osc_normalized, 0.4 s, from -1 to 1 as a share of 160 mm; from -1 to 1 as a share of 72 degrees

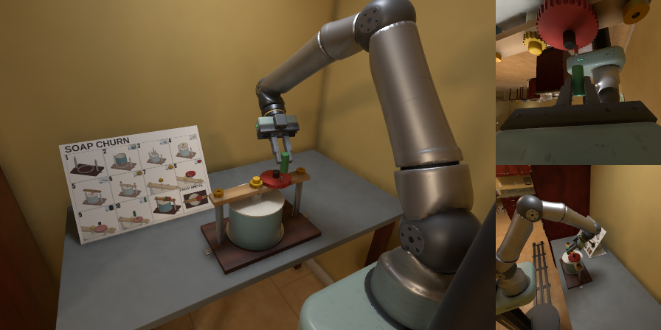R 417 49 1071, -74 20 -65, -26 -97 0, 20. Camera -114 441 1401, 78 -41 -47, -46 -89 1

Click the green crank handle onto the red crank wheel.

[0.030, -0.008, -0.044, 0.002, 0.007, 0.000, 1.00]
